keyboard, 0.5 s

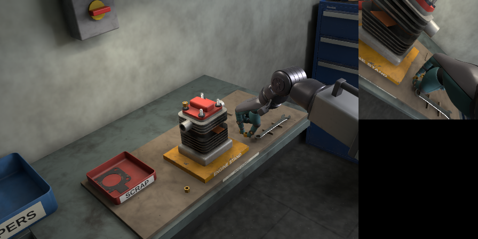R 140 608 885, -2 100 3, -70 -3 71, 0, tips 15 41 122, 15 64 122, 7 34 76, -8 28 65, -17 31 57. Base. Camera 658, -6 52 85, 99 11 0

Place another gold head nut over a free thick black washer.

> a20 r103 s1 e1 thumb 1 -1 0 index 0 2 1 middle 0 -1 -4
